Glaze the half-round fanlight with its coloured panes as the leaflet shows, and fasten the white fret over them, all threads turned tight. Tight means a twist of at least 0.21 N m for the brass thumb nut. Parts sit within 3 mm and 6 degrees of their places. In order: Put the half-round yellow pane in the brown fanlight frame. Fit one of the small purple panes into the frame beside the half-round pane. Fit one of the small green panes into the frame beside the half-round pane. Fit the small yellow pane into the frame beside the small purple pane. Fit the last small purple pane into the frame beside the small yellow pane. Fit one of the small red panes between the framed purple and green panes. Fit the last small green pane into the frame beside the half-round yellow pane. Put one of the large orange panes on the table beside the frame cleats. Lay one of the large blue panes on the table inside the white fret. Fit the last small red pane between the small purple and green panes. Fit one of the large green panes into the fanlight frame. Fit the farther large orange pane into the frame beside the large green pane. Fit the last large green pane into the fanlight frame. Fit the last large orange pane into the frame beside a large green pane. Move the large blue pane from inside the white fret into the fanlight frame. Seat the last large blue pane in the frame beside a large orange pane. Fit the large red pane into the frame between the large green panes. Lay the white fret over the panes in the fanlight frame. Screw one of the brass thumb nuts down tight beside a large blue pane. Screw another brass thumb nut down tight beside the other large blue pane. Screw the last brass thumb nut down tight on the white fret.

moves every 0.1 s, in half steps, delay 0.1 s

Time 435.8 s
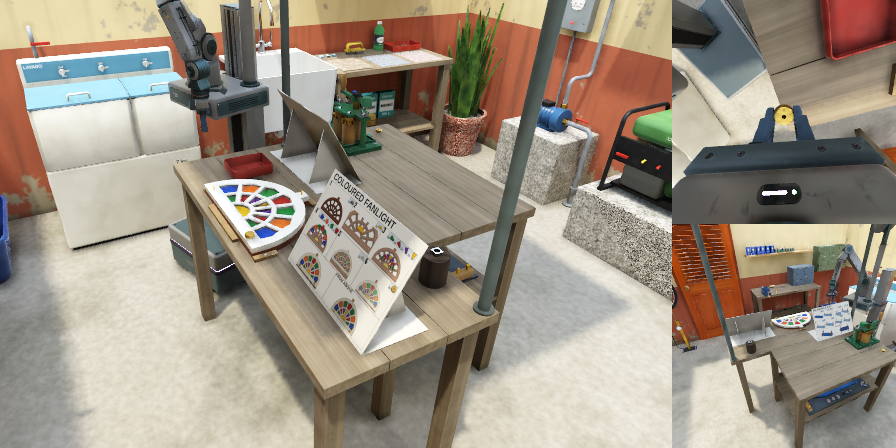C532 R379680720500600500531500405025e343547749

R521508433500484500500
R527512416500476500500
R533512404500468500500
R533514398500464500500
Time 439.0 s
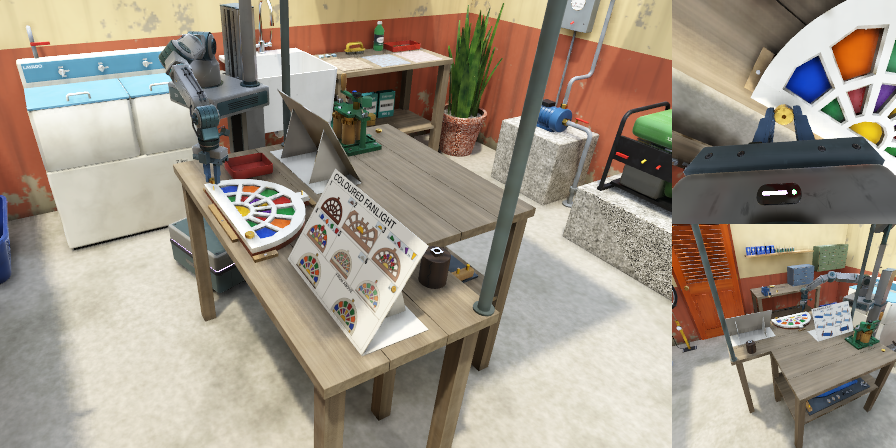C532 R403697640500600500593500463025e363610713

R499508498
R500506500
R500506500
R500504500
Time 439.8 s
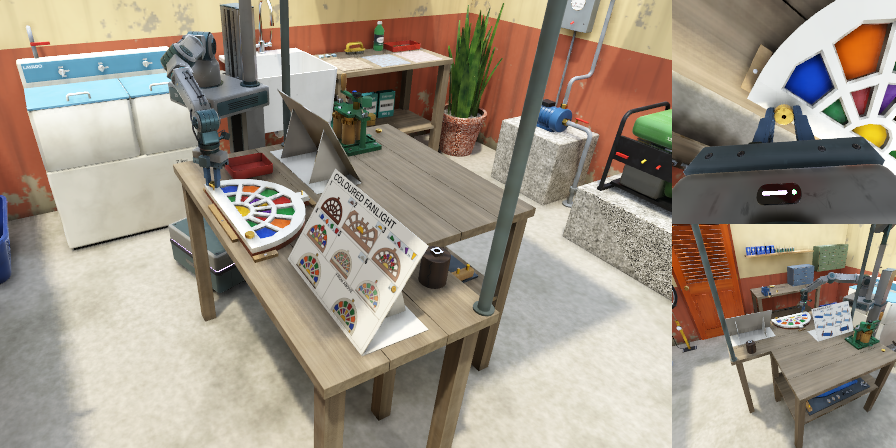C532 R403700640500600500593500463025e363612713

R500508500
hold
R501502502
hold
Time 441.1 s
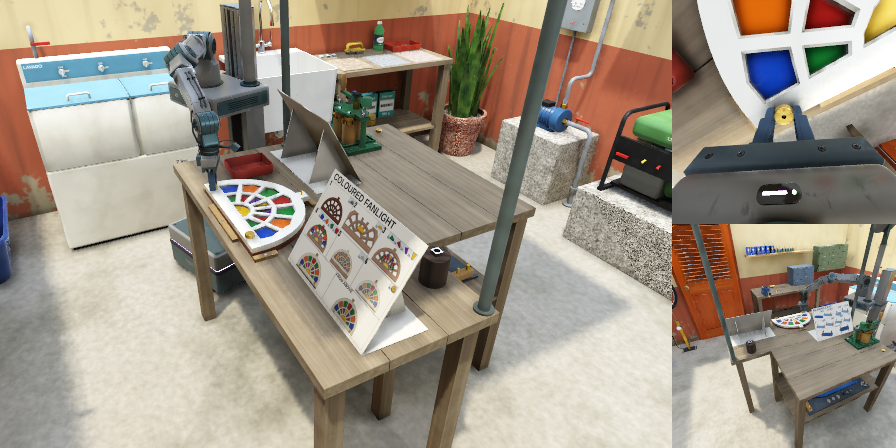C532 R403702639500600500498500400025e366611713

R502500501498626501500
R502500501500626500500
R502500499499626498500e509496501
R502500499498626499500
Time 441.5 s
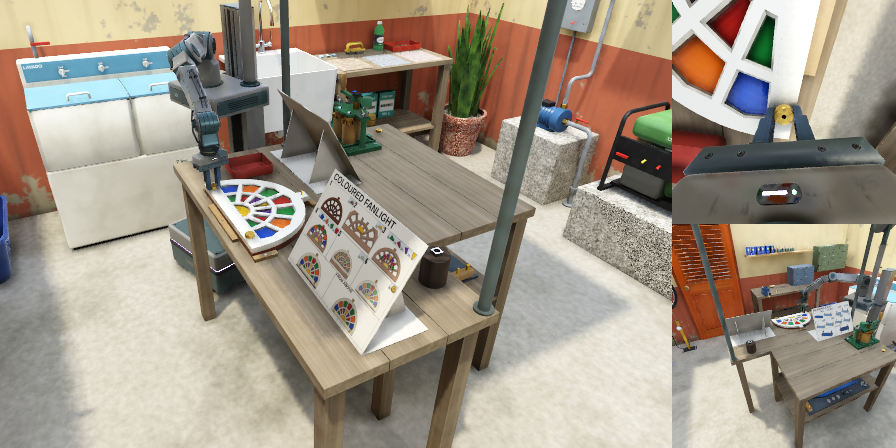C532 R402702640500600500415500447025e370608714

R502500499498628499500
R502500501499628498500
R502500501499626498500
R504500501499626498500
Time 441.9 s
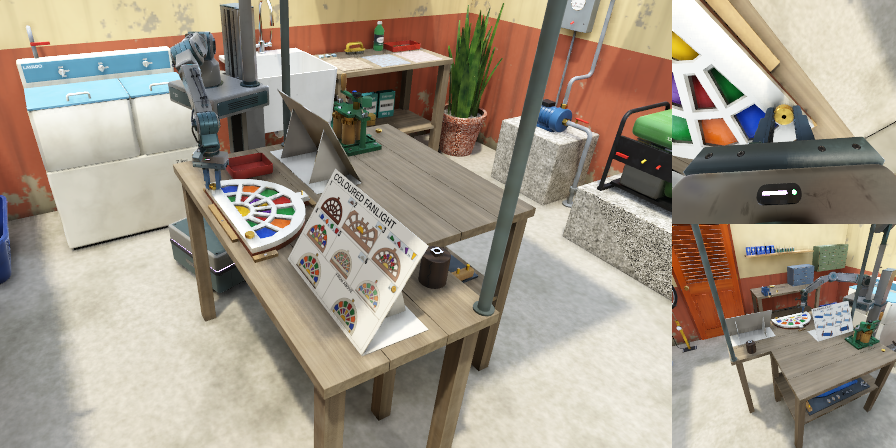C532 R402702640500600500406500533025e373607714

R504500501499626498500
R504500501498626499500
R504500501498626499500
R504500501498626499500e513494502
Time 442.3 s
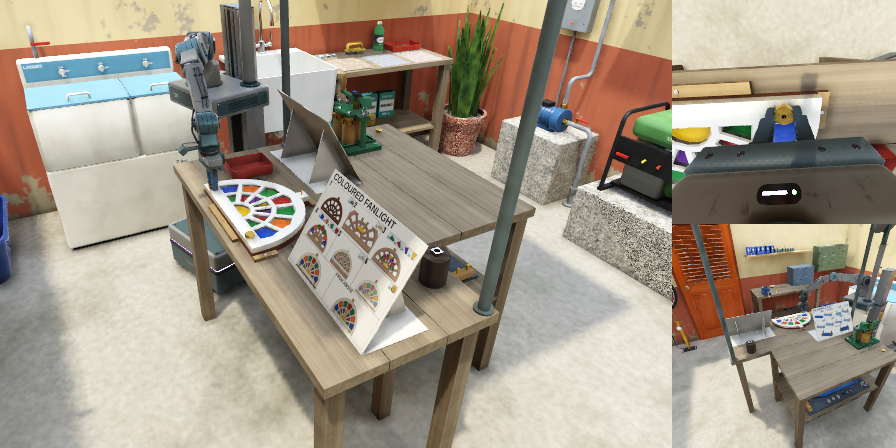C532 R402702640500600500466500594025e377605715

R504500501499626498500
R506500500499626498500
R506500500499626498500
R506500500498610499515
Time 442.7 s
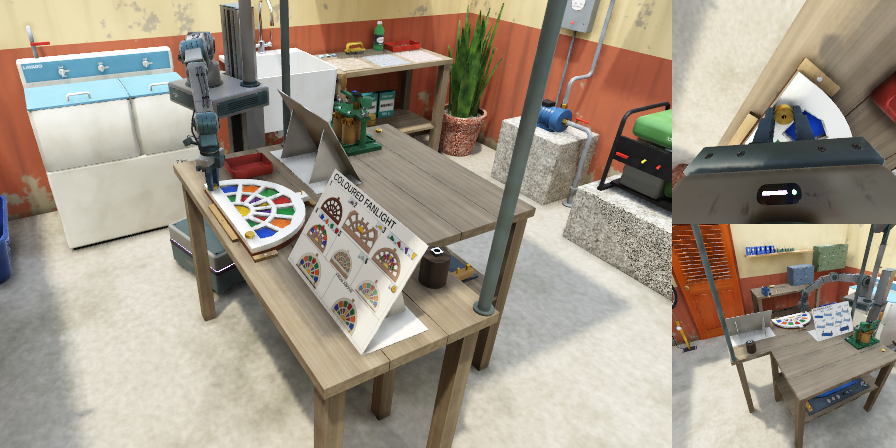C532 R402702640499600501552500586025e380605716

R506500500498528499500
R504500501500438500500
R496498499500386500500
R494496500500374500500
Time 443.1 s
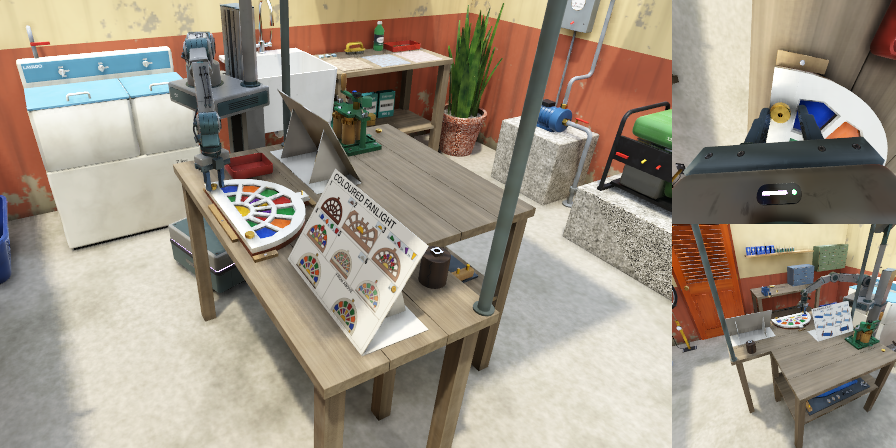C532 R403702640500600500554500584040e380605716

R494496500500374500500
R498498499501374502500
R498500499501374502500e473510494
R500500500501372502500
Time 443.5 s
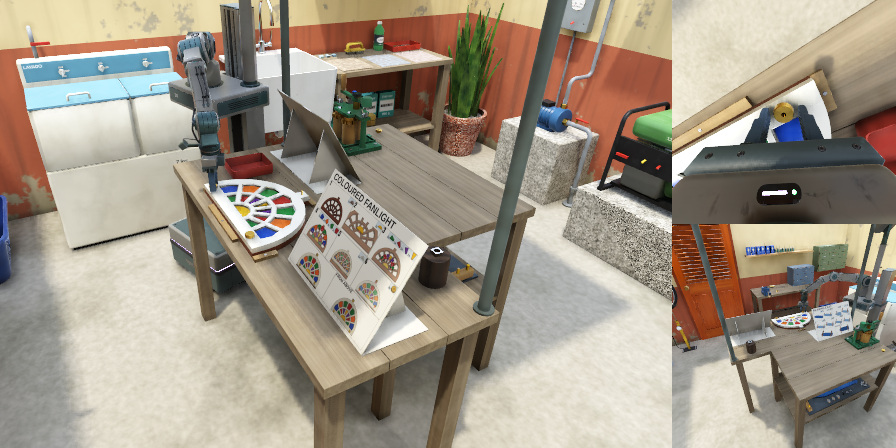C532 R402702639500600500469500595040e376606715

R498500501502374499500
R501500502502374499500
R500500500500374500500
R501504502500372500500
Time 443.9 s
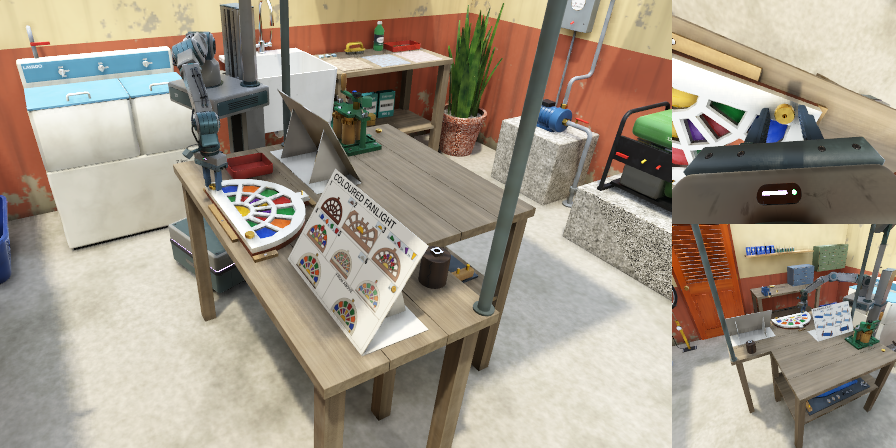C532 R403702639500600500406500535040e372607714

R501504502501374502500
R500502500501374502500
R500500500501374502500
R498500501502374499500
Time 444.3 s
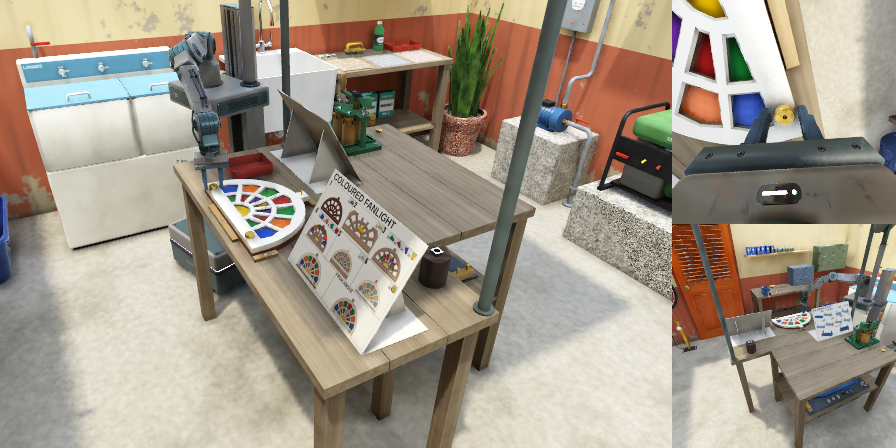C532 R403702639500600500414500449040e369609714

R498500501502374499500
R500500500500374500500
R501500502501374502500e485512498
R498500501501374502500
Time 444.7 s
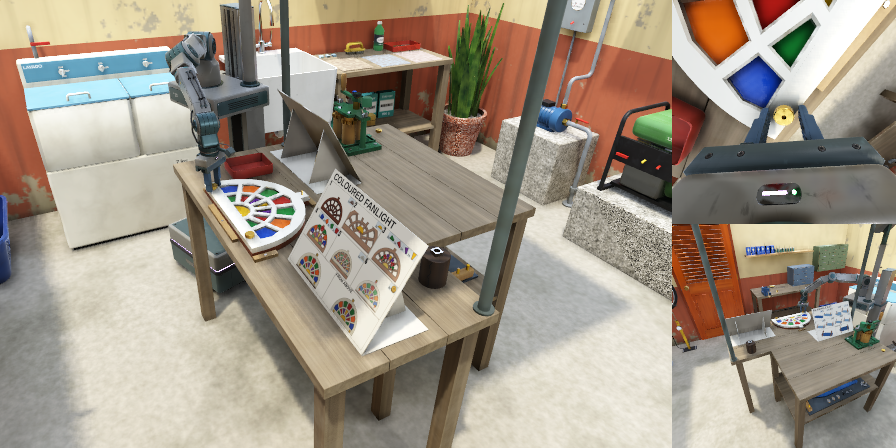C532 R403702639500600500474500403040e367610713

R498500501500374500500
R500500500500372500500
R501500502502372499500
R500500500502382501500
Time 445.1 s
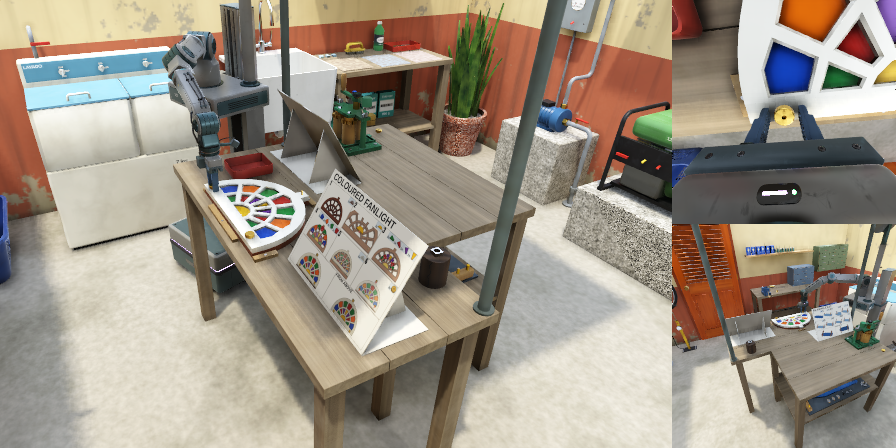C532 R403702640500600500568500426040e364613713

R500500500500424500500
R500500500500468500500
hold
hold
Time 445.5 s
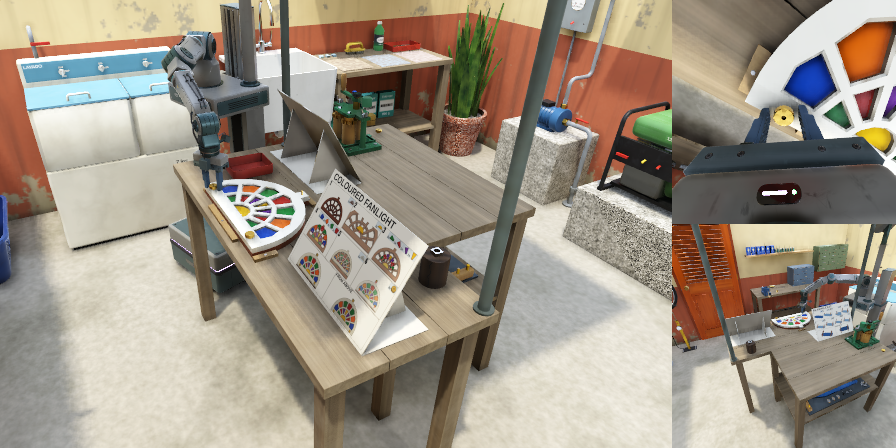C532 R403702640500600500593500464040e364614713

R500498500498550501474
R500498500498600499500e500492500
R502498499498626499500
R500498500499626498500
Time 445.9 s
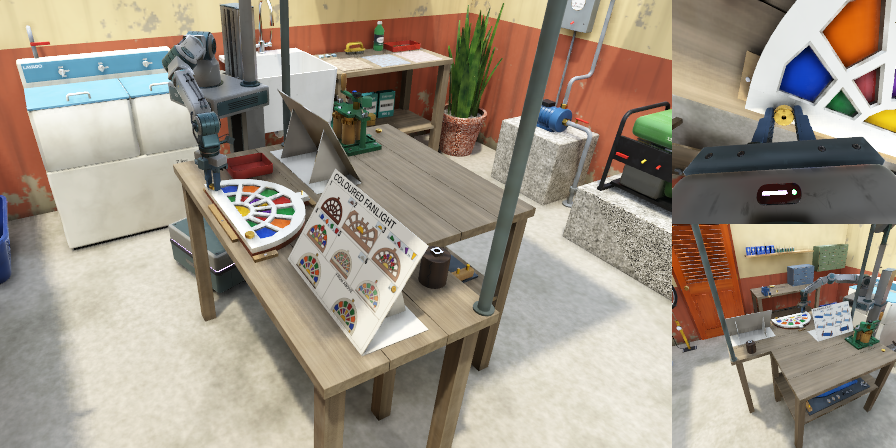C532 R403702639500600500569500428027e364613713

R500498500500626500500
R502498499500626500500
R502498499498628501500
R502498499498628501500
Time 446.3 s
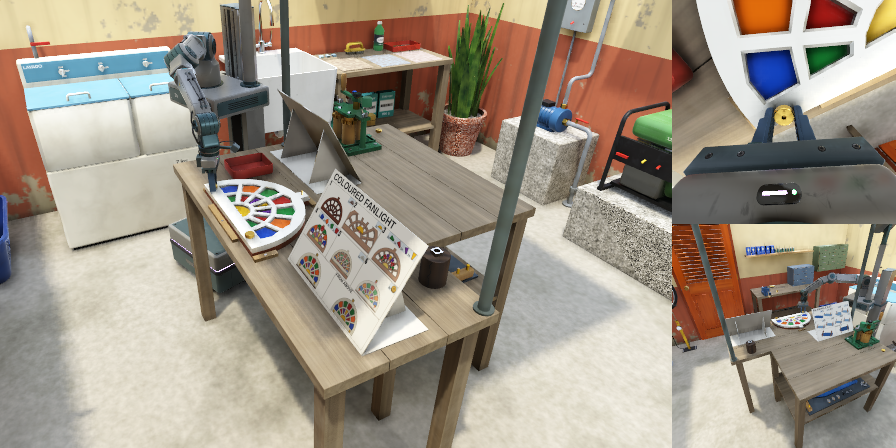C532 R403702639500600500499500400027e367611713

R502496499498626499500e506488500
R502496499498626499500
R502496499498626499500
R502496499498626501500
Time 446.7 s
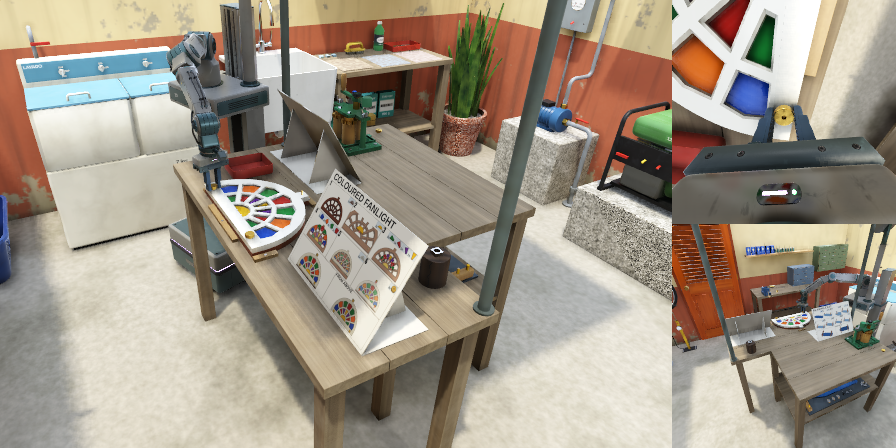C532 R402702639500600500415500447027e370609714

R502496499500626500500
R502496501499628498500
R502496501498628499500
R504496501498626501500
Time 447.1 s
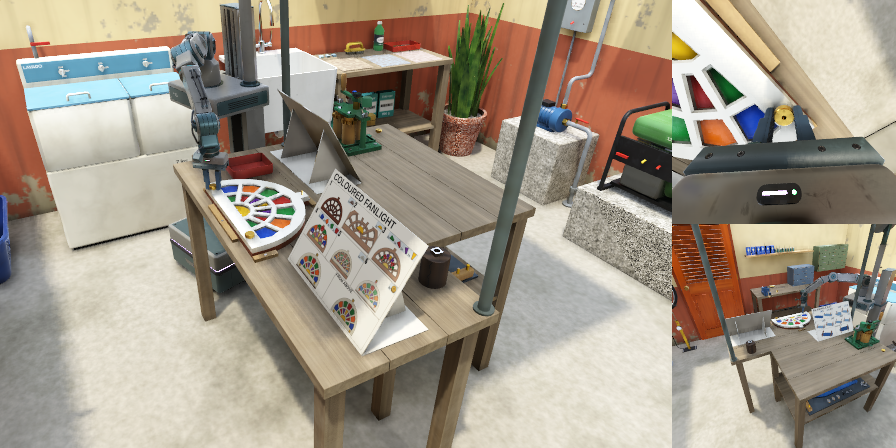C532 R402703639500600500406500533027e373607714

R504496501500626500500
R504496501499626498500e511496503
R504496499498626499500
R504496499498626499500
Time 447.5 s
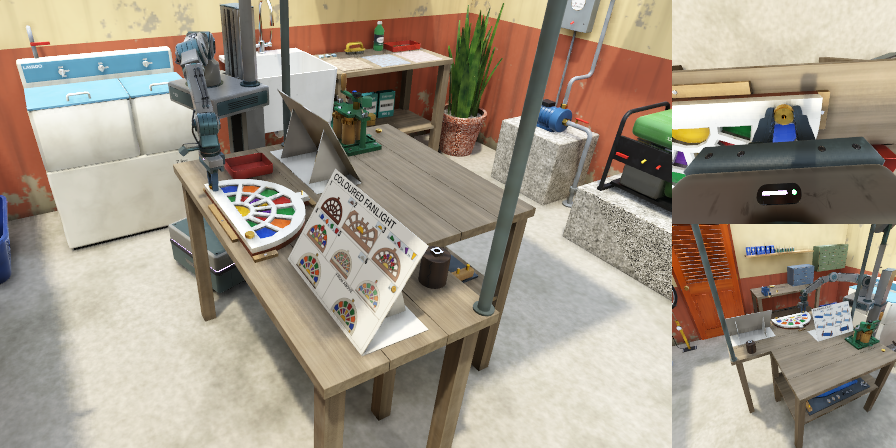C532 R402703640500600501466499594025e376606715

R504496499498628499500
R504496501498628499500
R504496501498626499500
R504496501498610499515
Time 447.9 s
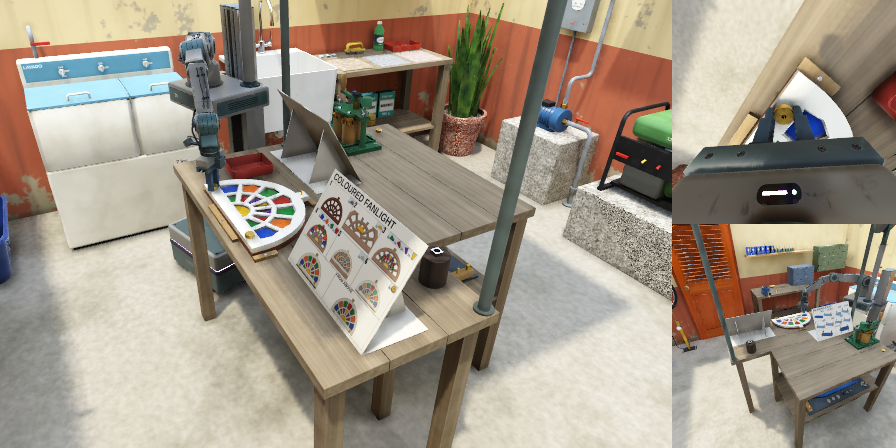C532 R402703639500600500552500585025e380606716

R504496501499528498500
R502498501500436500500
R496502499501384502500
R496498499501374502500e473502494
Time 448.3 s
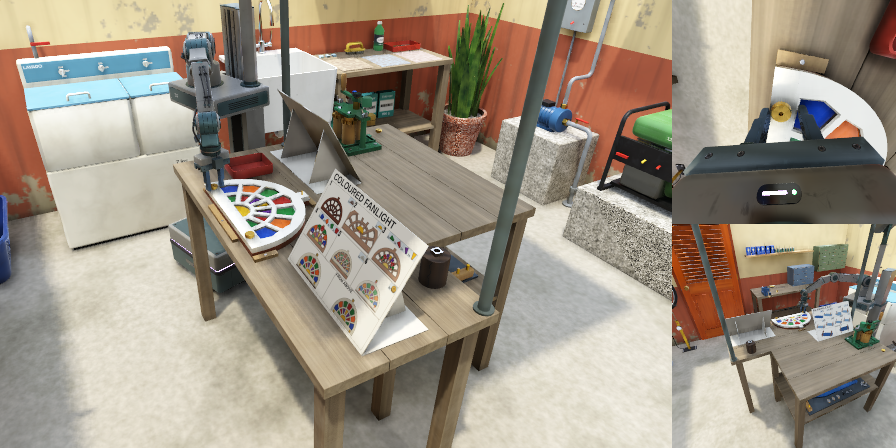C532 R403702640500600500554500584040e380605716

R496496499500374500500
R496498501500374500500
R496502501500374500500
R500502500501374502500
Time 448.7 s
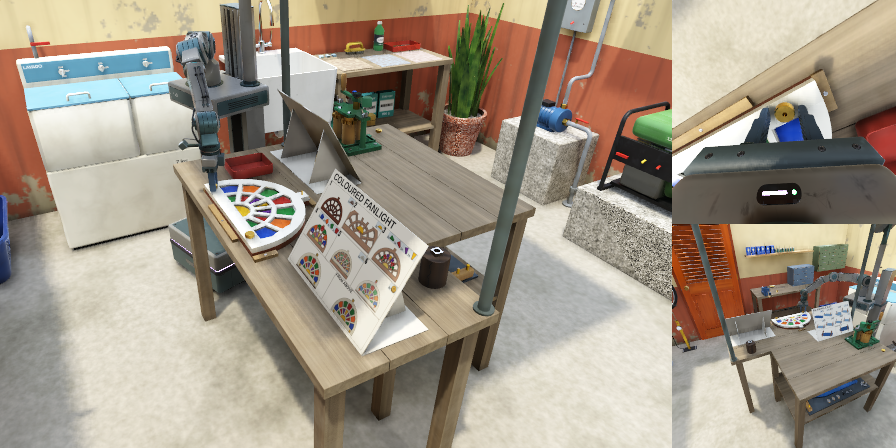C532 R403702640500600500468500595040e375606715

R498500501501374502500
R501500502502374501500
R498500501502374499500
R500504500502374499500
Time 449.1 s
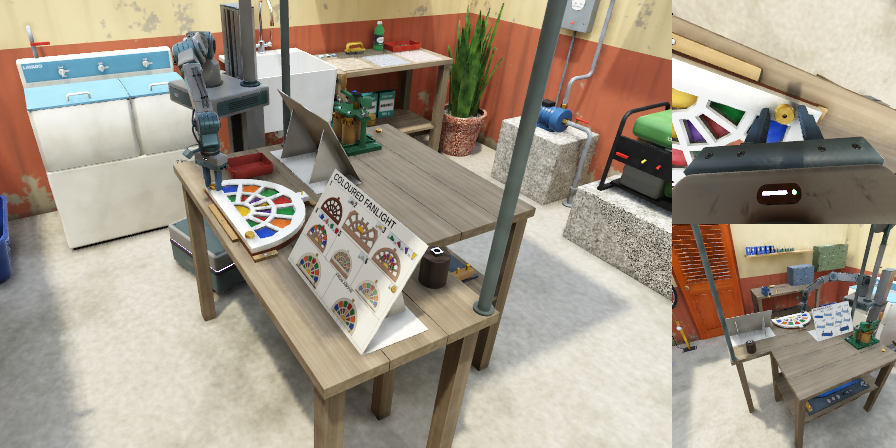C532 R403702639500600500406500535040e372607714

R500502500500374500500
R501502502501372502500
R501500502501372502500e480510498
R500500500500374500500
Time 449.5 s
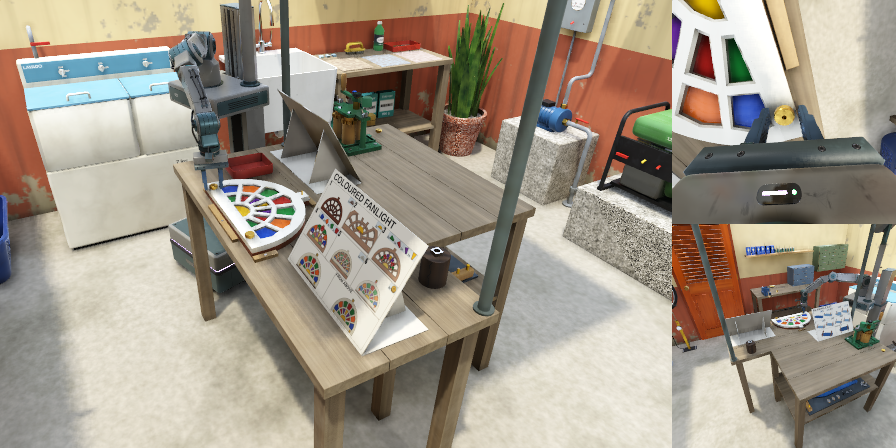C532 R403702640500600500414500449040e369609714

R498500499500374500500
R498500501500374500500
R501500502501374502500
R500500500502374501500
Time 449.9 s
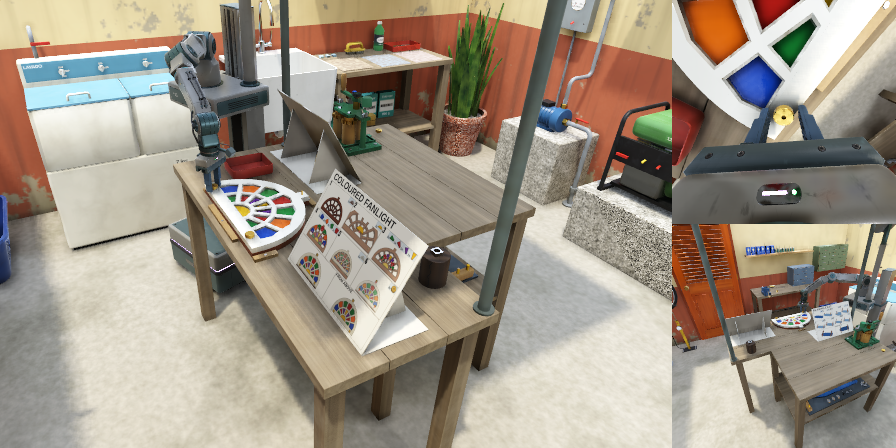C532 R403702639500600500474500403040e367611713

R500500500502374501500
R498500501500374500500
R498500501500374500500e483510499
R498500501500382500500
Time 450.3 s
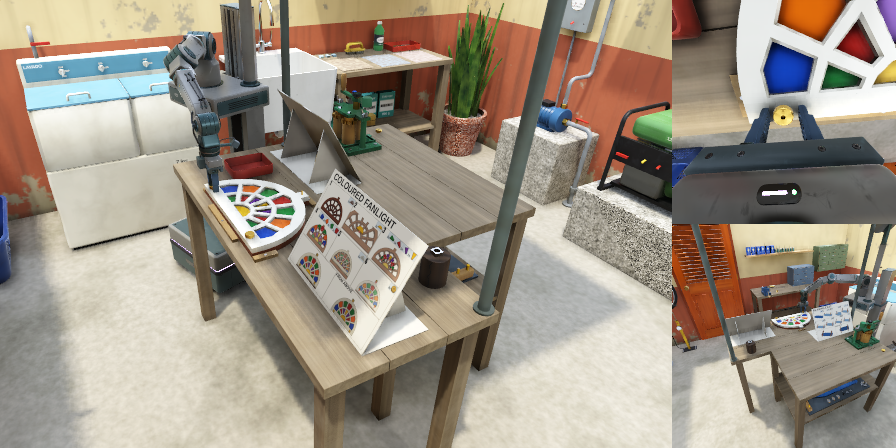C532 R403702639500600500559500419040e365613713

R500502500500422500500
R500498500500468500500
hold
hold
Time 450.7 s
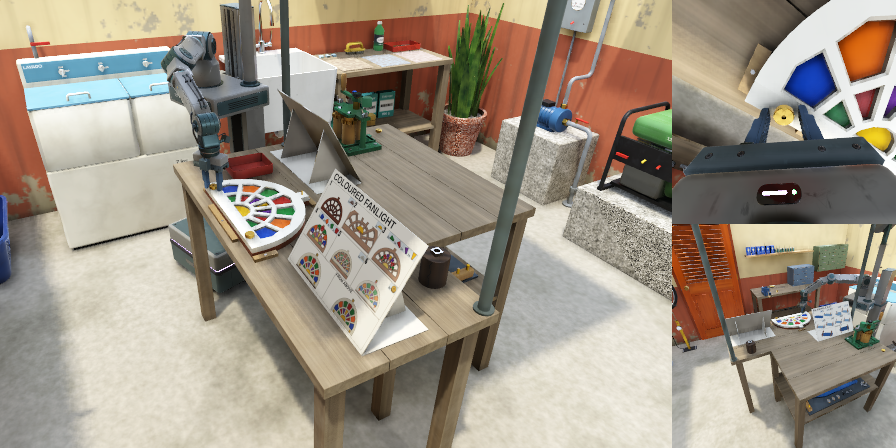C532 R403702639500600500593500464040e363614713

R502500499500550500474
R502500499500598500500
R500498500500624500500
R502498499498626499500
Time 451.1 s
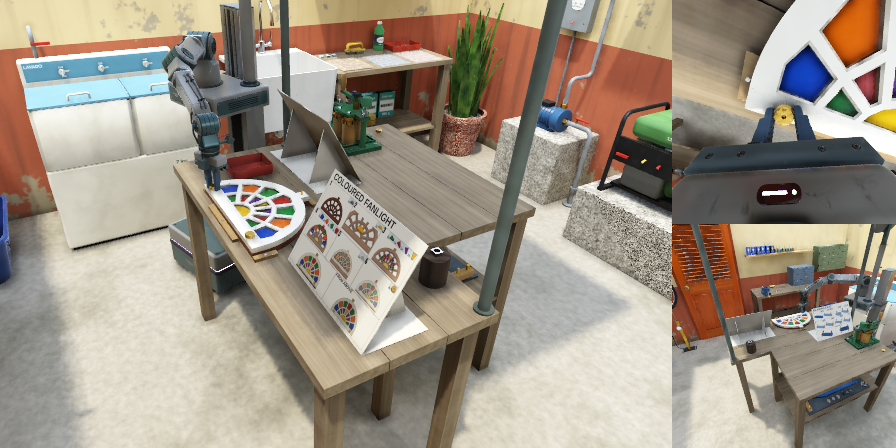C532 R403702639500600500577500436027e364614713

R502498499498628499500
R502498499498628501500e507492502
R502498499498626501500
R502498499498626499500
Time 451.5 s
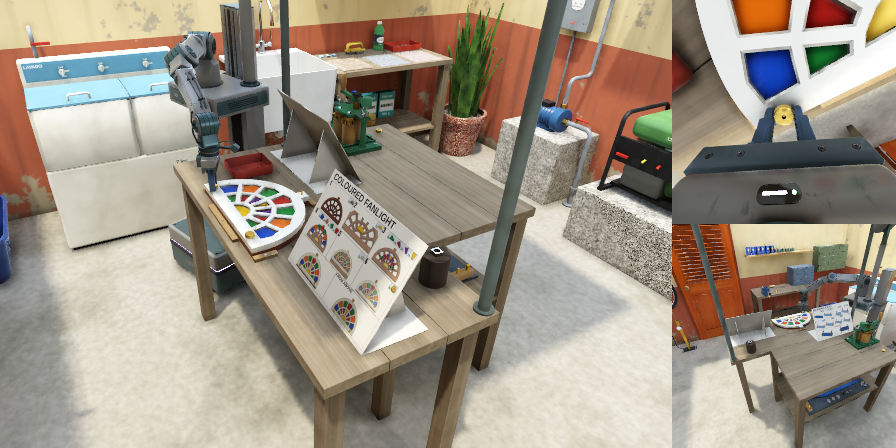C532 R403702640500600500498500400027e366611713

R502498499498626499500
R502498499498626499500
R502498499498626499500
R502498499498628501500
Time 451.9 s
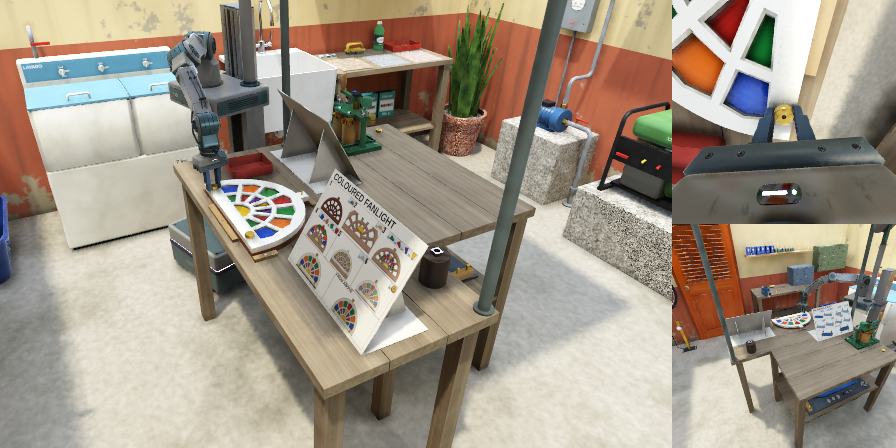C532 R402703640500600500415500447027e369609714

R502498499500628500500
R504498499499626498500
R504498499498626499500
R504498499498626501500e513494502
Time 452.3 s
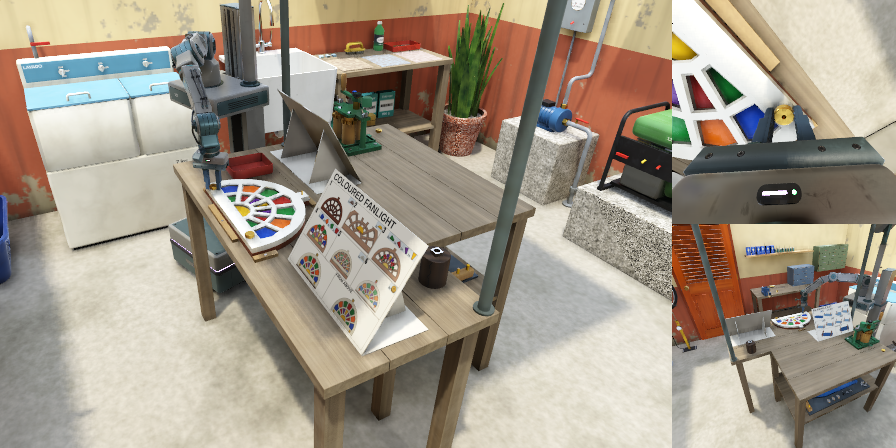C532 R402703640500600501406500533027e373607714

R504498499498626501500
R504496499499626498500
R504496499499626498500
R504496499498626499500
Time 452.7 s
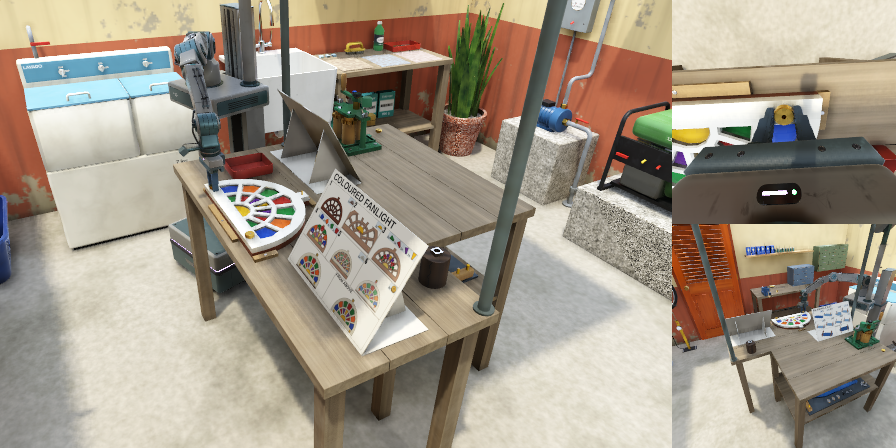C532 R402703640500600501466499594027e376607715

R504496499498626499500
R506496498498628499500
R506496500498628499500
R506496500498610499513
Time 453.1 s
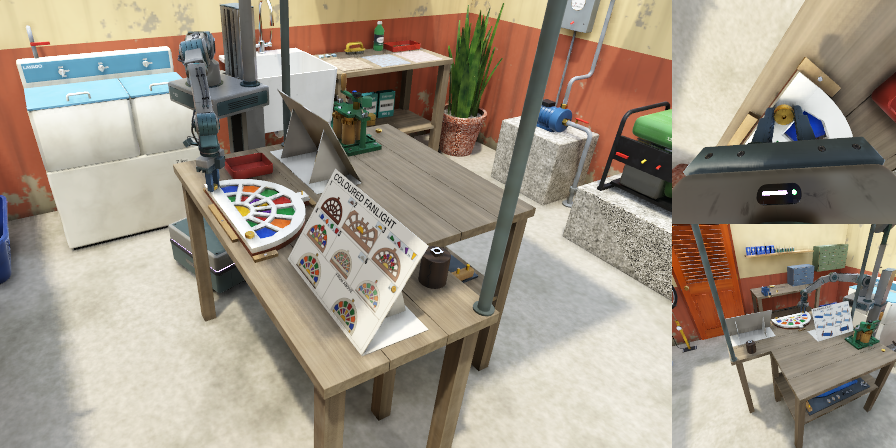C532 R402703640500600501542500591027e379606715

R504496501500528500500
R501498504500436500500
R496500501501384502500
R496498499501374502500e471504494
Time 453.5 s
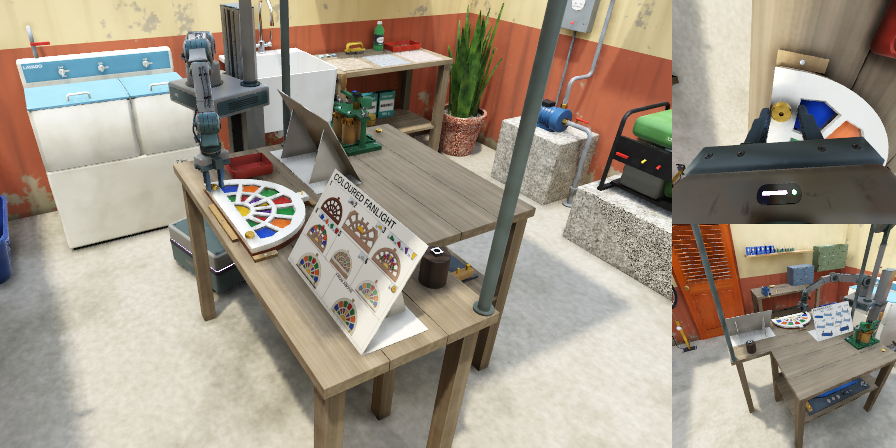C532 R403702640500600500554500584040e380605716

R496498499500374500500
R496498499500374500500
R498500501501374502500
R500500500501374502500
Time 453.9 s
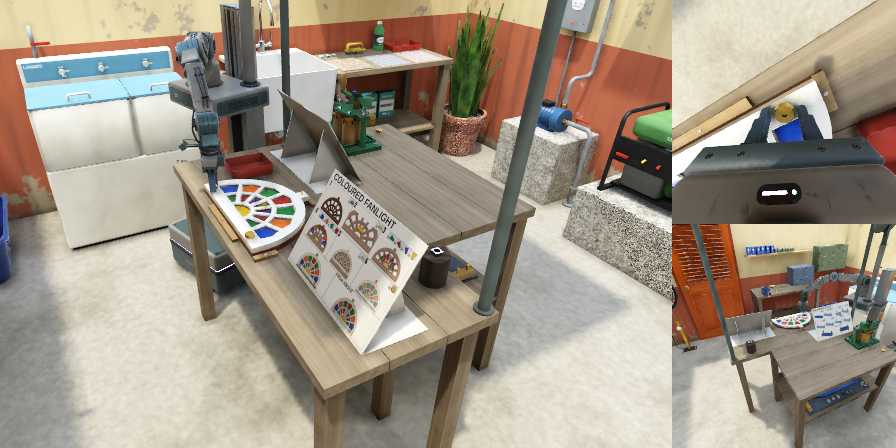C532 R403702639500600500468500595040e375606715

R500500500502374499500
R498500501502374499500
R499500502501374502500
R501500502501374502500
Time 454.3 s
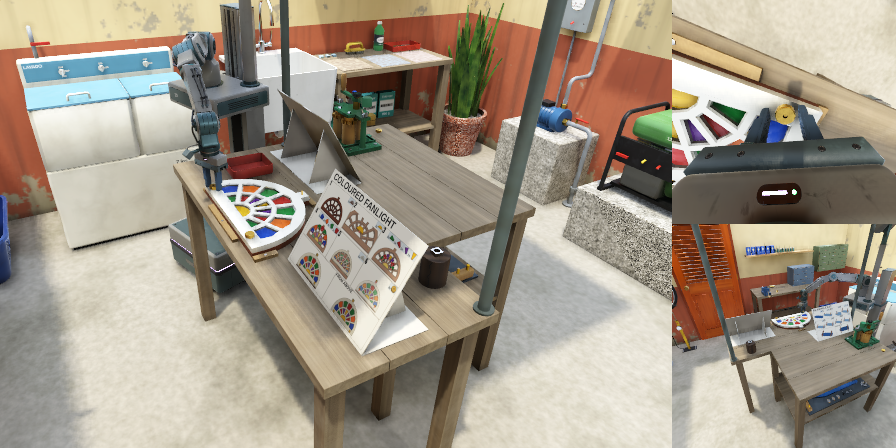C532 R402702639500600500411500546040e372607714

R500502500500374500500
R500504500502374499500
R501504502502372501500
R500500500501372502500
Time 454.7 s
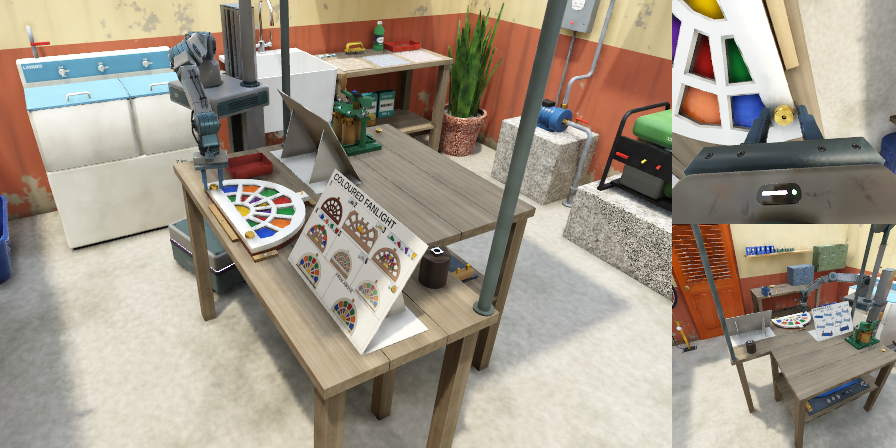C532 R403703639500600500414500450040e369610714

R498498501500374500500e482510495
R498500501500374500500
R498502501500374500500
R500500500501374502500
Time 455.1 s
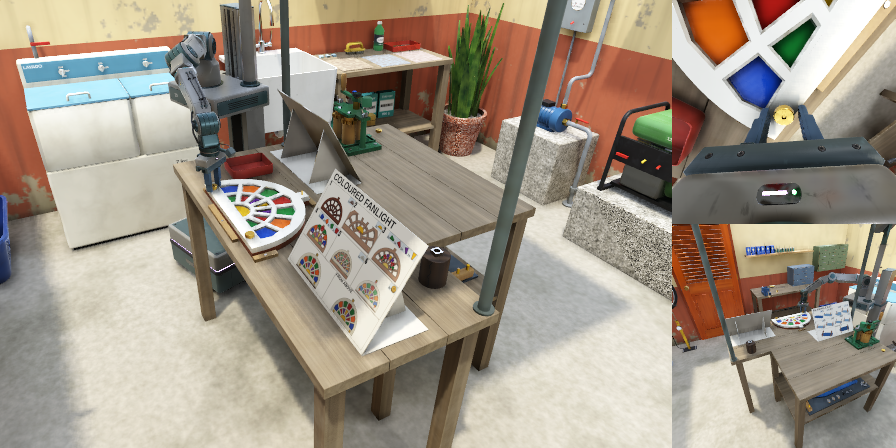C532 R403702639500600500485500401040e366611713

R500500500501374502500
R500500500502374499500
R498500501502374499500e485514498
R498500501500382500500
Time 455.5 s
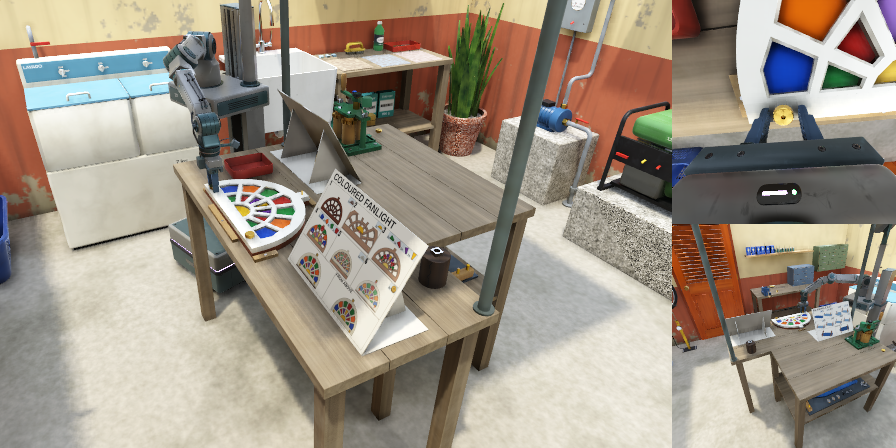C532 R403702639500600500567500426040e364614713

R500500500500422500500
R502500501500468500500
hold
hold
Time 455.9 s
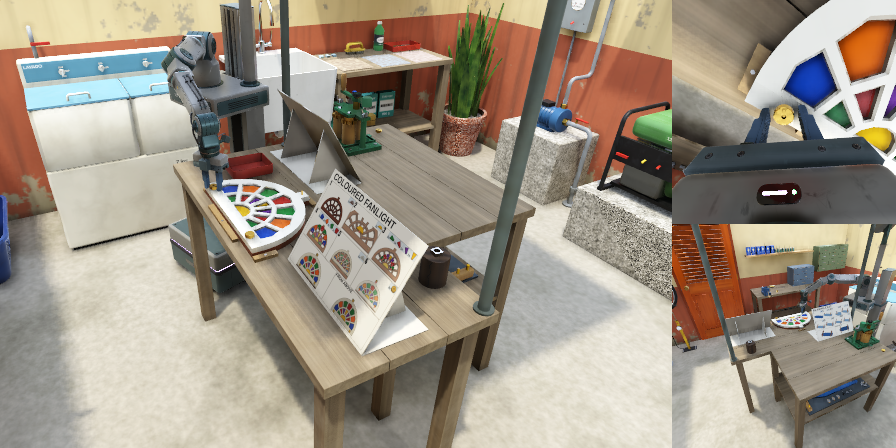C532 R403703639500600500593500463040e363615713

R498498501
R498498501500500500500
R500498500500526500474
R500498500500574500500
R500498500500610500500
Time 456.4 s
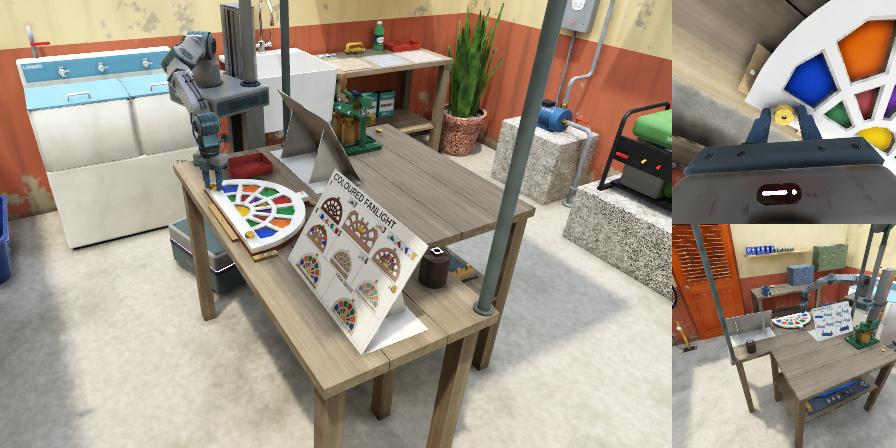C532 R403702639500600500588500452027e364614713

R500498500498624501500
R500498500498626501500e506492500
R500498500498628501500
R500498500498628499500
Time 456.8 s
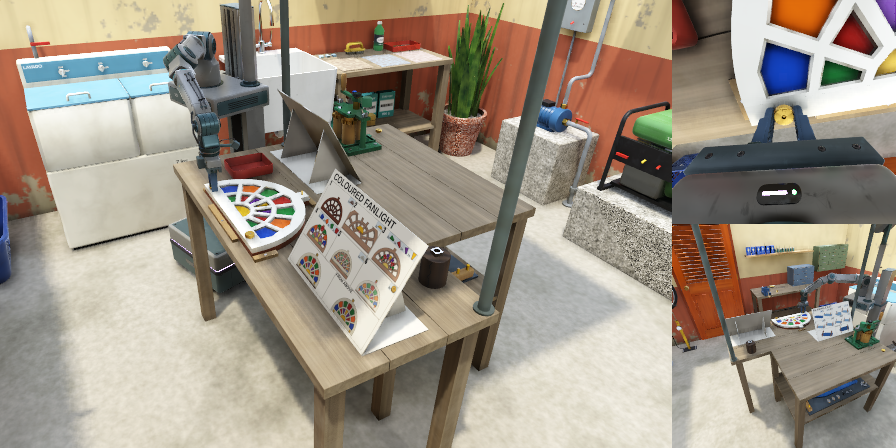C532 R403702640500600500521500402027e366612713

R500498500498626499500
R500498500498626499500
R500498500500626500500
R502498499500628500500
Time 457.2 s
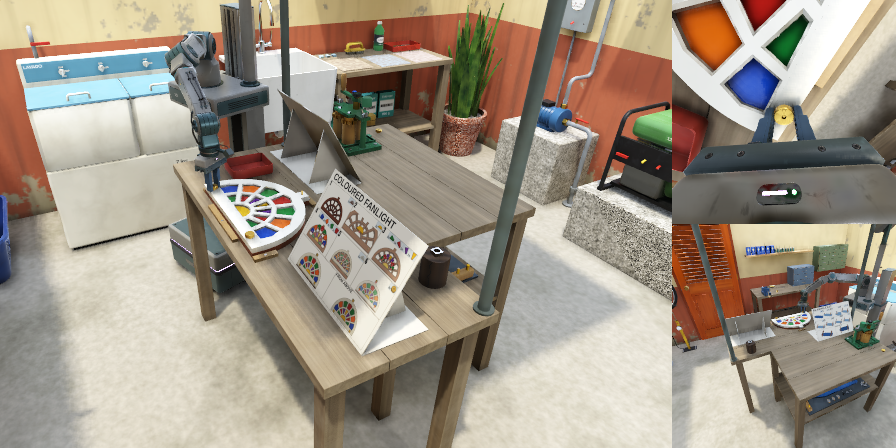C532 R403703640500600500446500416027e367610713

R502498499500626500500
R502498499498626501500
R502498499498626501500
R502498499498628499500e509492501
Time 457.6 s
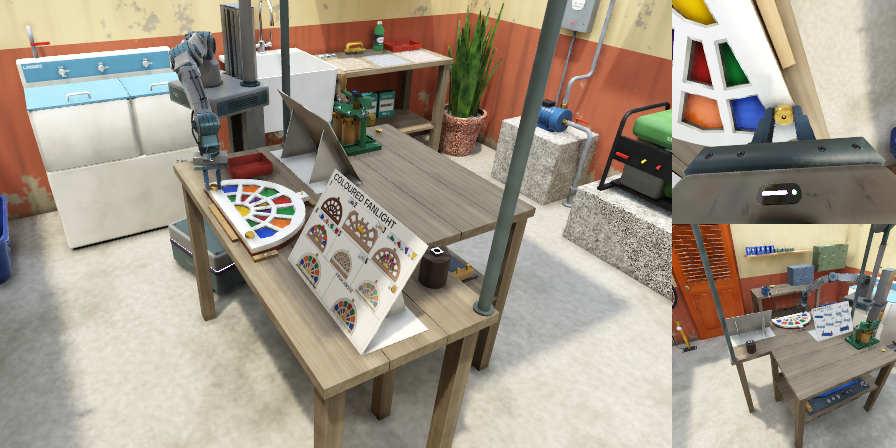C532 R402703640500600500400500500027e372608714

R502496499498626499500
R502496499498626499500
R502496499499626498500
R504496499499628498500
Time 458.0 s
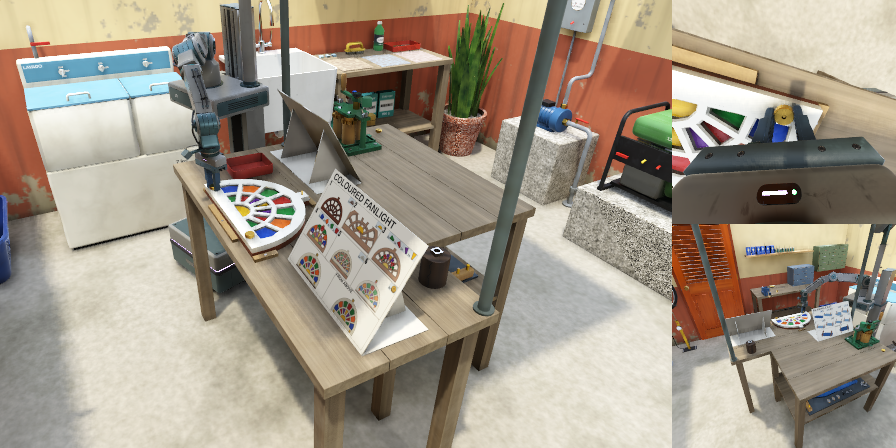C532 R402703640500600500437500578027e375607715

R504496499499626498500
R504496499498626501500
R504496499498626501500
R504496499498626499500
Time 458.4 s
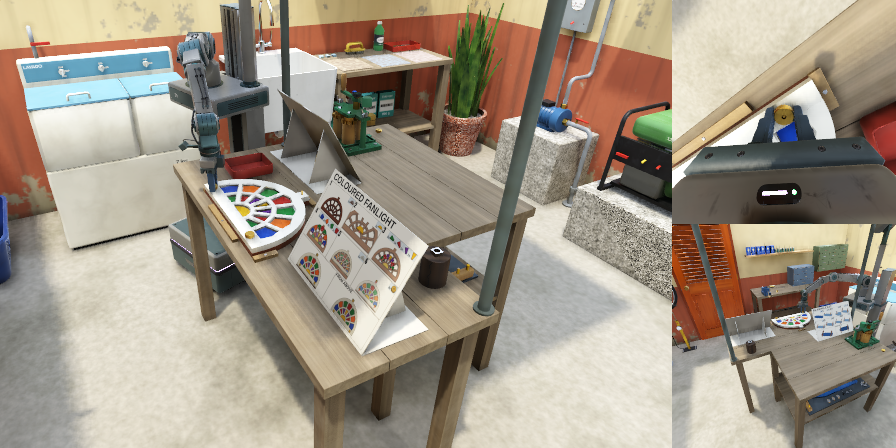C532 R402703640499600501521499598027e379606715

R504496499498626499500
R504496499499574498513
R504496499500480500500e491500499
R502498499500404500500
